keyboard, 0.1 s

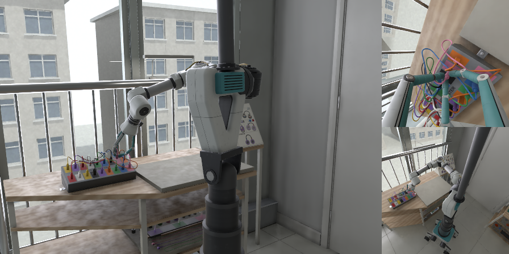R -370 413 1522, -49 83 28, 43 50 -75, 8, tips 0 -8 198, 14 8 199, -6 4 199. Base. Camera 533, 0 18 98, 100 1 0

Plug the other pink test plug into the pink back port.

> x8
